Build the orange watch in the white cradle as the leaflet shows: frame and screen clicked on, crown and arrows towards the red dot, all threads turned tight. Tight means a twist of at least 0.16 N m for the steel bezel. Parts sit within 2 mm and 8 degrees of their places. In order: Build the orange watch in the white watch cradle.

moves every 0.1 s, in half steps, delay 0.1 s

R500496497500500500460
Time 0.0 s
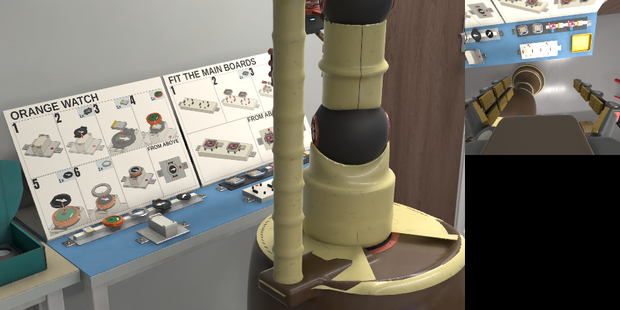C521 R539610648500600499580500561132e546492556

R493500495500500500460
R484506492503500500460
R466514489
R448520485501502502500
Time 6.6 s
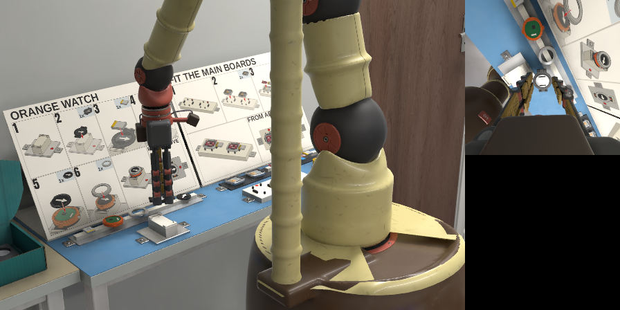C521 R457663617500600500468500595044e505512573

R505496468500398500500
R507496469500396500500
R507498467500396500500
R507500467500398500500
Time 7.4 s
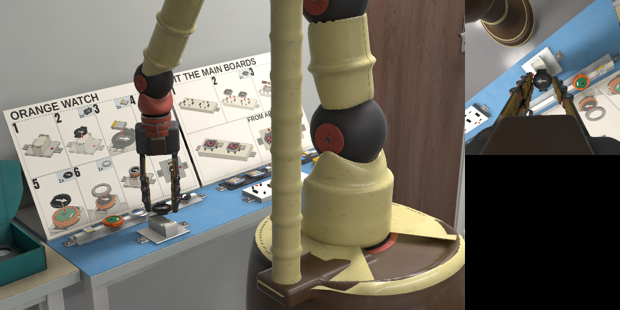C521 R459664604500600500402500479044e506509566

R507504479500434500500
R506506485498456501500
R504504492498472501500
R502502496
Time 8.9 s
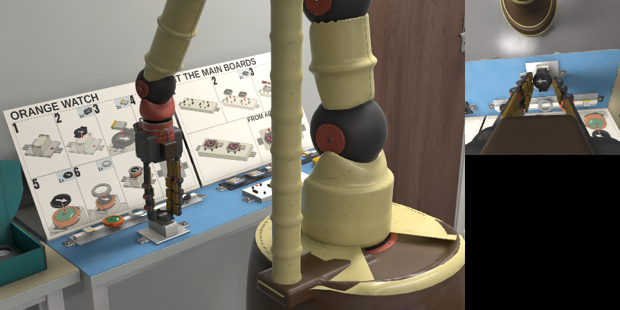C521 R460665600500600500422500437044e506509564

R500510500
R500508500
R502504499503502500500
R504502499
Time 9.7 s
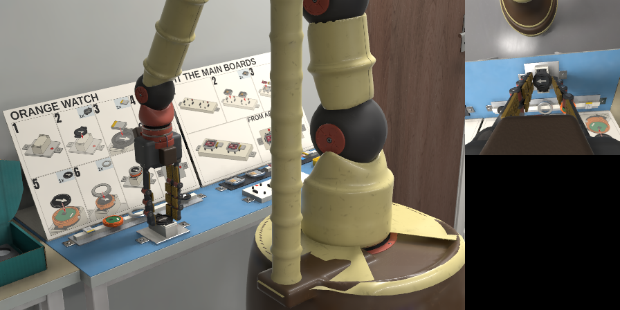C521 R459668600500600500422500438044e504510565

R503498500500500500510
R503498500501500502508
hold
hold
hold
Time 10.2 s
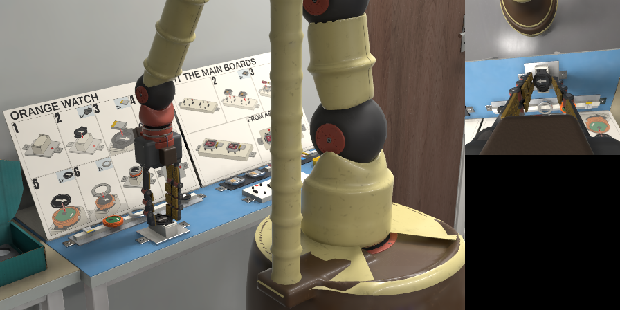C521 R459668600500600500422500438047e504510565

hold
R502494499
R502486499
R502478499500502500477
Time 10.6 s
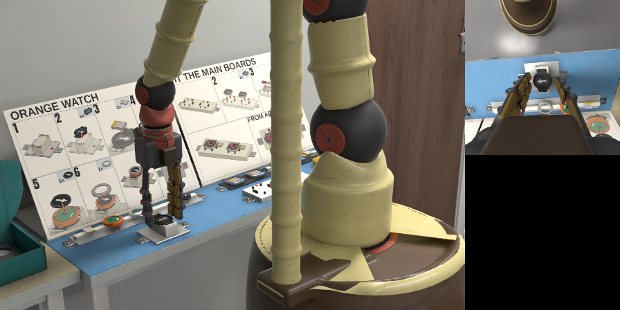C521 R459668600500600500422500438053e504510565

R492472499500514500500
R478474497500528500500
R456480496500546500500
R444488493498562501500
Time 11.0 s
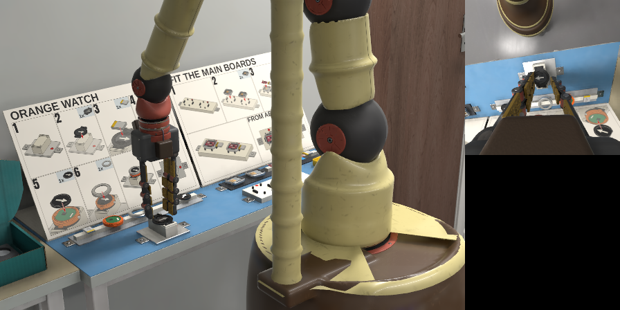C521 R457664600500600501416500446034e505508563

R431494493498576501500
R427498494498584501500
R422502495498588501500
R424506494498588501500
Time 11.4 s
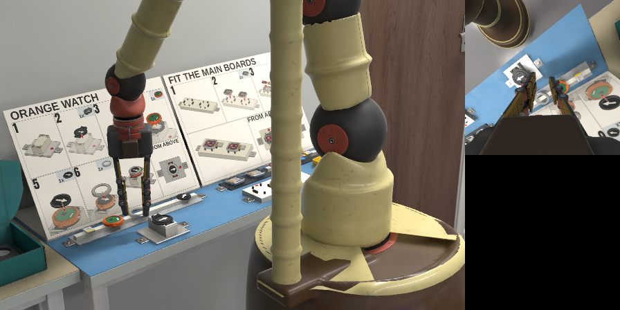C521 R443663599501600500400501494030e498511563

R425510492501586502500
R428512493501582502500
R441514493500568503500
R456514496500554503500
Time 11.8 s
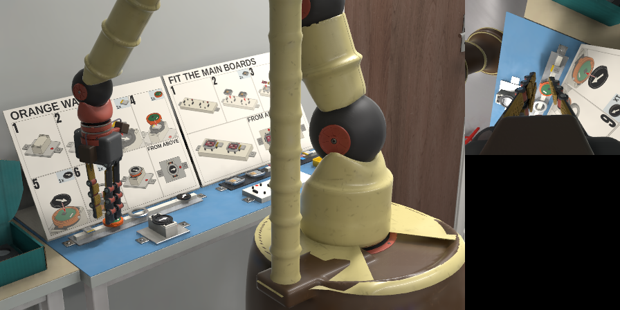C521 R427665597501600501415501553030e488517564

R473512498500536503500
R486508498500520503500
R494504499500510503500
hold
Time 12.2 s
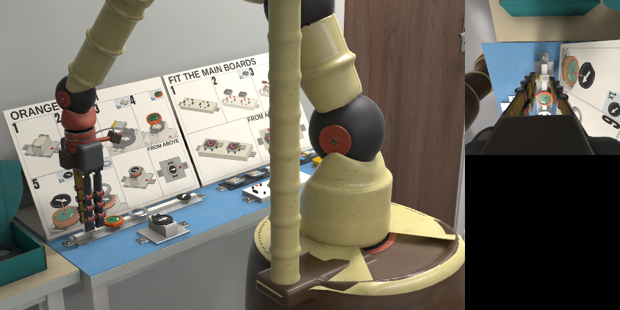C521 R419669597501600500433500574030e483522564

R503496500500500500500
hold
hold
R501502502
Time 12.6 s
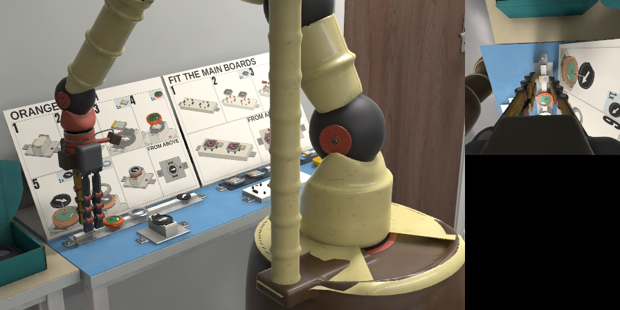C521 R419669597500600500434500575030e483522565

R501508504
R501510504
R501508502
R502506499
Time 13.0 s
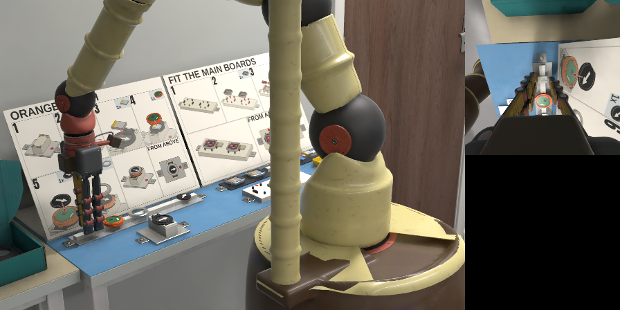C521 R419671598500600500434500575030e482523565

R503504498
hold
hold
R503496500501500502491
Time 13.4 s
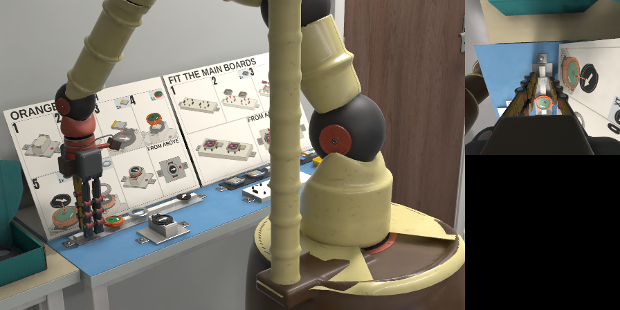C521 R419672597500600500434500575030e481524566

hold
hold
hold
hold
